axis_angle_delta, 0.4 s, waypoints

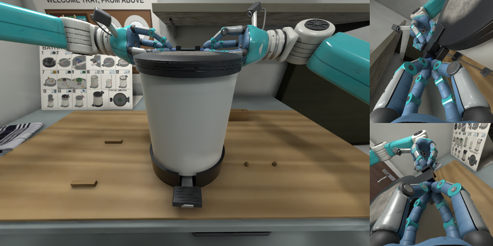R 535 -58 255, 11 99 -8, 25 -10 -96, 4, tips 0 -9 124, 9 0 123, 0 9 124, -9 0 123. L 538 46 255, -6 -99 -12, -96 9 -25, 0, tips 0 7 124, 8 0 124, 0 -6 125, -7 0 124. Base. Head 0 32. Camera 166 0 272, 85 0 -52, 0 -100 0

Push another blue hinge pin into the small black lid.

right position: 0.0 -0.1 0.0; gripper: 1.4; thumb: 0.0 -0.5 -0.1; index: 0.5 0.0 0.0; middle: 0.0 0.5 -0.1; ring: -0.5 0.0 0.0
left position: -0.1 0.0 0.0; rotation: 0.21 0.12 -0.97 0.2; gripper: 0.6; thumb: 0.0 0.5 -0.1; index: 0.3 0.0 -0.2; middle: 0.0 -0.5 -0.2; ring: -0.5 0.0 -0.2
